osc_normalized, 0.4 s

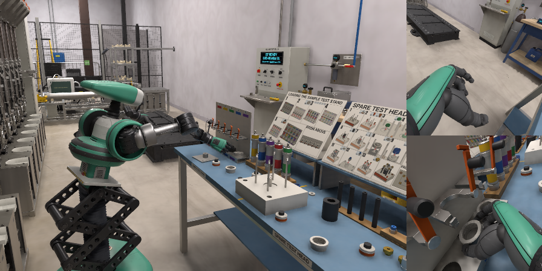R 775 -191 850, 83 -3 -56, -2 -100 3, 35, tips 16 12 124, 15 79 125, 6 45 63, -10 42 56, -22 42 51. L 564 376 920, 57 -47 -68, -63 -77 1, 52, tips 15 -1 124, 15 -92 125, 6 -44 74, -10 -40 66, -21 -39 60. Base. Camera -507 -1544 1407, 60 76 -25, 79 -62 0

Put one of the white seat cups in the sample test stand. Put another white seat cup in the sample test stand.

[0.020, -0.004, -0.028, 0.050, 0.199, 0.004, 0.59, -0.009, -0.002, 0.001, 0.000, 0.000, 0.000, 0.000, 0.000, 0.000, 0.000, 0.000, 0.000, 0.000, 0.000, 0.000, 0.000, 0.000, 0.000, 0.000, 0.000, 0.000, -0.08, 0.000, 0.000, 0.000, 0.000, 0.000, 0.000, 0.000, 0.000, 0.000, 0.000, 0.000, 0.000, 0.000, 0.000, 0.000, 0.000, 0.000, 0.000]
